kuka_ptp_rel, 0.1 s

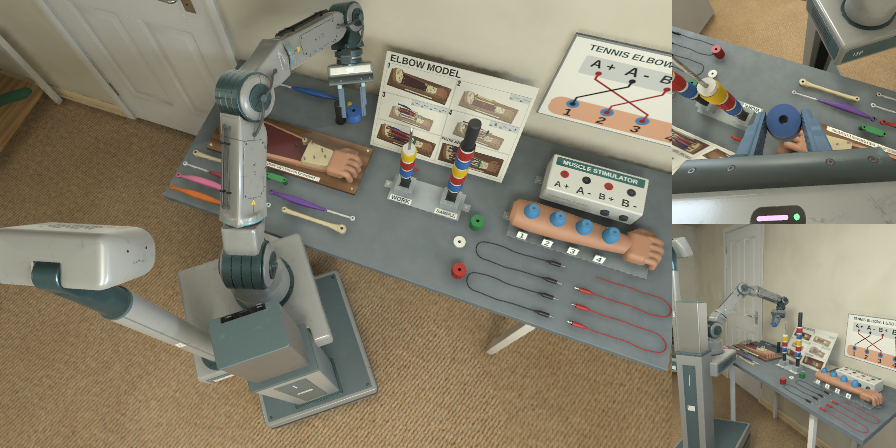R joints 21 43 -36 73 -4 104 -42, 365 -363 293, -67 17 -73, 24 97 0, 40. Torso joints 505. Base. Camera -359 -167 1324, 39 -5 -92, -30 -95 -8

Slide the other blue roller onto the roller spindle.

PTP_REL {A1 0.52, A2 -0.87, A3 0.08, A4 0.16, A5 -2.71, A6 -1.60, A7 -3.83}
GRIP(29.8)
